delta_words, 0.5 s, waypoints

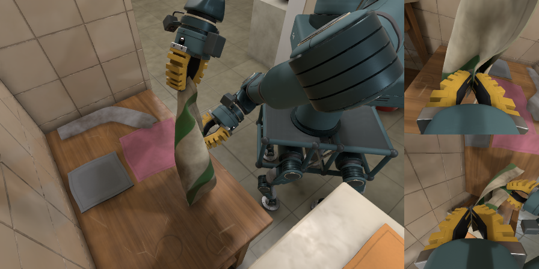R -50 290 382, -34 81 -48, 54 59 60, 0. L -16 474 391, -75 39 -54, -60 -7 79, 1. Camera 1231, -2 76 65, 100 3 0

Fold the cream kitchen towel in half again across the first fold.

R left 18 tipnear 8 cw 4 tipright 3 close 1 L right 17 up 11 near 60 tipnear 11 cw 7 tipright 17 open 1
